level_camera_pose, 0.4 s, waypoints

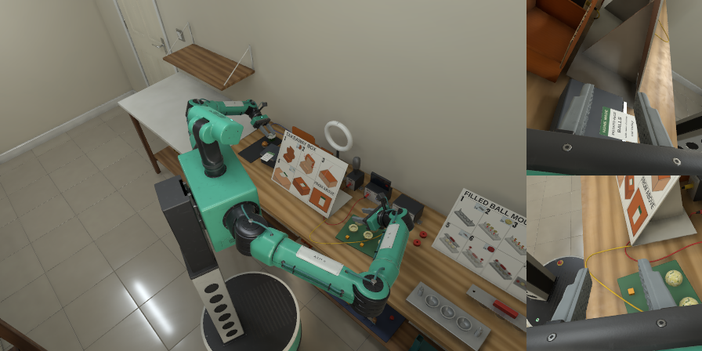R 254 1176 931, -54 55 64, 76 1 65, 51. L -114 1246 1620, 53 45 -72, -63 -36 -69, 44. Base. Camera 2247, -9 69 72, 99 12 0
R564794483446555564576501565051 L471811655553545428437464431044 B500500500

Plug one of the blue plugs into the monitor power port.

L484821676551565444438482423044
